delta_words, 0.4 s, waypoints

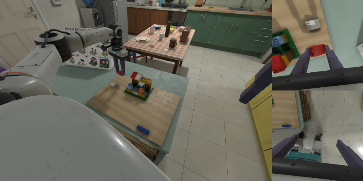R 256 144 84, 0 100 0, 75 0 -66, 128. L -109 435 610, 0 100 1, -76 0 65, 47. Base. Head 41 45. Camera 514, 0 71 70, 100 0 0

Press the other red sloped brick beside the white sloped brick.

R right 0 L right 55 up 59 near 36 tipnear 1 ccw 35 close 11 B500500500
